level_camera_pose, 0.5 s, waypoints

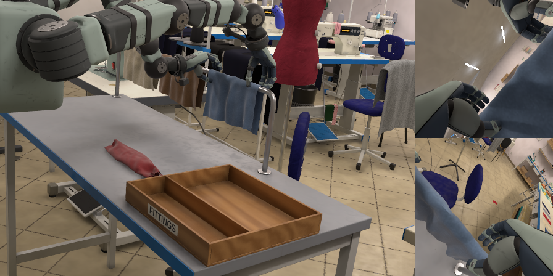R 165 296 1501, -17 98 -12, 77 21 60, 35, tips 12 15 105, 18 63 105, 4 63 105, -11 64 102. L 49 301 1643, 67 58 46, -47 82 -33, 34, tips 12 -16 105, 17 -63 105, 3 -63 105, -11 -64 102. Base. Camera 1354, 3 30 95, 100 -9 0
R541574625483598488577521560035t500500500i500500500m500500500r500500500 L512575661567558546453582467034t500500500i500500500m500500500r500500500 B500500500

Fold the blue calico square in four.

R541574625483598489577521560031t501502500i500499500m500499500r500496500 L512575661567558546453582467029t500497500i500502500m500501500r500504500
